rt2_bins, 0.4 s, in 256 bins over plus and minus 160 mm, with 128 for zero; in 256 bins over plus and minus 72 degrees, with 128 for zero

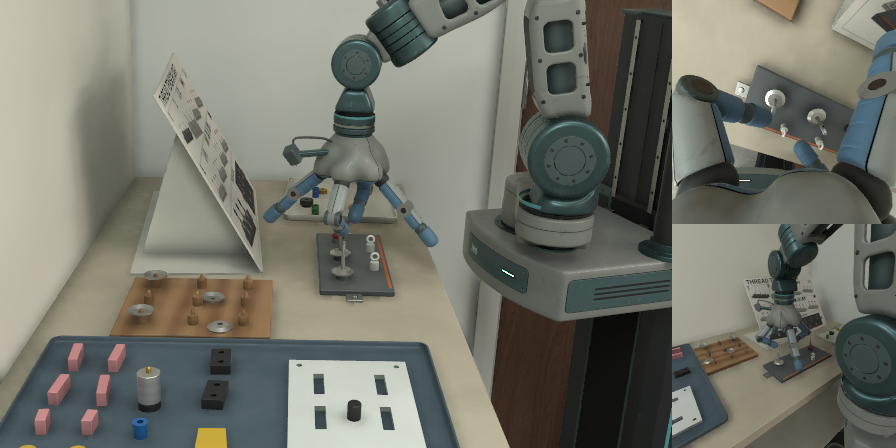R 412 17 69, 0 -1 -100, -61 -79 1, 42, tips 0 -31 128, 124 0 138, 0 31 127, -124 0 138. Base. Camera 872 1170 504, -34 -89 -32, -94 34 4

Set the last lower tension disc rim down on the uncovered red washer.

0 160 165 129 127 127 161 187 128 128 128 128 128 128 128 128 128 128 128 128 128 128 128
